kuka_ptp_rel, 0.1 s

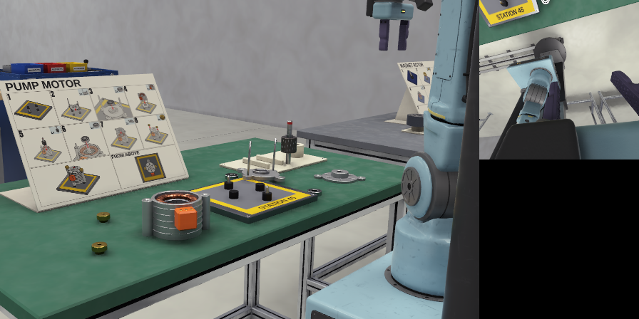R joints 38 -9 -1 103 -32 103 -71, 295 -188 361, 0 0 -100, 0 -100 0, 72. Torso joints 482. Camera -304 899 382, 66 -71 -23, -73 -69 2

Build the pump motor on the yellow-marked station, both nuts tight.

; hold
